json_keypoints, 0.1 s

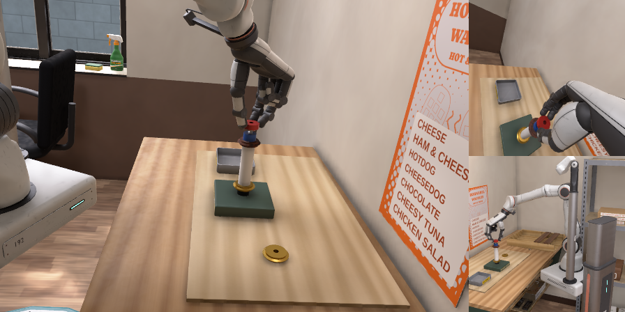R 508 313 1051, -1 0 -100, 45 89 -1, 29, tips 21 42 176, 34 91 178, 9 92 178, -14 57 88, -30 56 79. Camera 742 -517 1321, -28 88 -39, 94 34 9
{"arm": {"points": [509.4, 313.2, 1171.5, 496.7, 291.3, 1051.7, 518.4, 334.8, 1051.3], "thumb": [21.1, 41.9, 176.4], "index": [33.8, 91.3, 178.3], "middle": [8.9, 92.3, 177.6], "ring": [-13.5, 56.7, 88.1], "little": [-29.7, 56.3, 79.2]}}

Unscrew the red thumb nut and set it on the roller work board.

{"arm": {"points": [509.6, 312.8, 1174.5, 501.9, 297.4, 1054.5, 514.4, 329.1, 1054.5], "thumb": [23.1, 56.8, 172.6], "index": [32.7, 82.6, 175.4], "middle": [8.6, 86.4, 175.8], "ring": [-14.5, 57.7, 84.1], "little": [-29.7, 57.3, 76.2]}}
